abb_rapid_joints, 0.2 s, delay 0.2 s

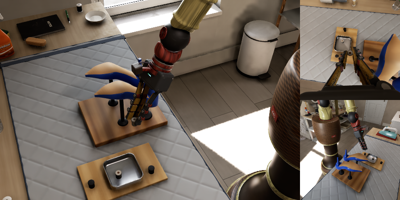R joints -2 30 18 104 80 14 74, 682 90 190, 40 25 -88, 52 -85 -1, 18. Torso joints 326. Camera 666 835 988, -2 -71 -70, -100 3 1
MoveAbsJ [-2.1,29.7,18.5,104.0,79.8,14.0,74.1], vmax, fine, tool0;
g_MoveTo 18.3;
Set_torso [326.4];

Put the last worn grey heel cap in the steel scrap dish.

MoveAbsJ [-7.1,36.0,25.5,92.5,87.6,14.4,64.7], vmax, fine, tool0;
g_MoveTo 0.0;
